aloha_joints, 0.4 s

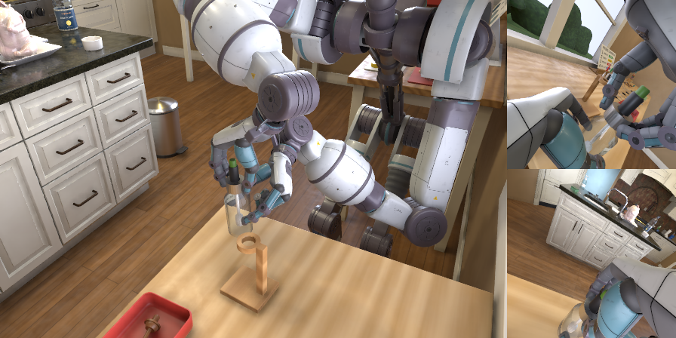R joints 146 20 -119 105 102 -102 168, 664 -75 140, 1 0 -100, -5 -100 0, 32, tips 19 30 153, 31 84 154, 5 82 153. L joints 49 7 -51 125 -42 -96 124, 654 -68 62, 79 -39 -46, -43 -90 4, 32, tips 22 -22 153, 22 -93 154, 9 -56 79. Torso joints 386. Base. Camera 1212 386 636, -67 -50 -54, -59 80 -1
[0.850, 0.117, -0.893, 2.182, -0.729, -1.679, 2.170, 0.27, 0.022, -0.022, 0.153, 0.022, -0.093, 0.154, 0.009, -0.056, 0.079, 2.550, 0.346, -2.072, 1.826, 1.778, -1.789, 2.940, 0.27, 0.019, 0.030, 0.153, 0.031, 0.084, 0.154, 0.005, 0.082, 0.153, 0.386, 0.000, 0.000, 0.000]

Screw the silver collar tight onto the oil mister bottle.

[0.850, 0.115, -0.892, 2.178, -0.728, -1.678, 2.173, 0.15, 0.025, -0.057, 0.144, 0.026, -0.059, 0.145, 0.009, -0.056, 0.079, 2.766, 0.137, -2.424, 1.713, 2.196, -1.542, 3.014, 0.15, 0.025, 0.053, 0.147, 0.029, 0.067, 0.149, 0.007, 0.079, 0.152, 0.386, 0.000, 0.000, 0.000]
